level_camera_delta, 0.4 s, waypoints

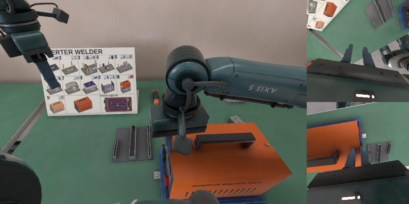R 49 317 198, 0 100 -1, -99 -1 -13, 16. L -263 198 312, 0 100 -1, 68 0 -74, 30. Base. Head 17 41. Camera 1296, 0 66 75, 100 0 0

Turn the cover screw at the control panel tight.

R500500501500398501484 L500500500 B500500500
